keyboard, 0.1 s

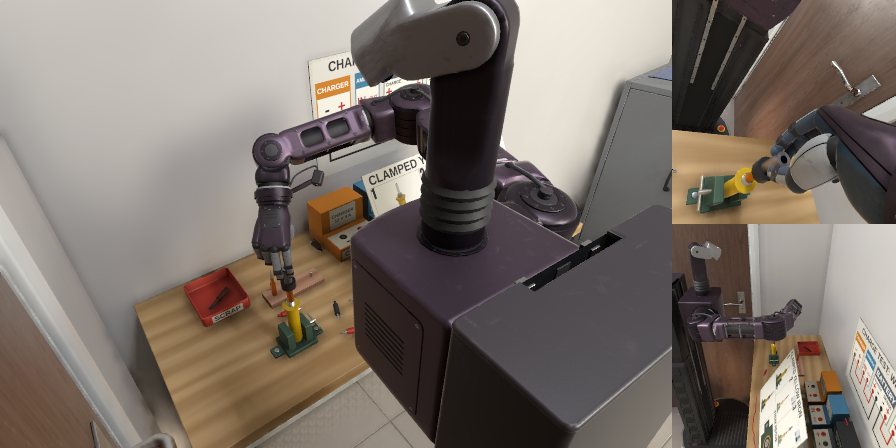R -115 502 578, 2 100 -3, -2 -3 -100, 9, tips 12 29 104, 20 49 105, 5 51 105, -9 36 47, -19 36 43. Base. Camera 697, -3 58 82, 100 6 0

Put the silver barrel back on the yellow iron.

> f2 x9
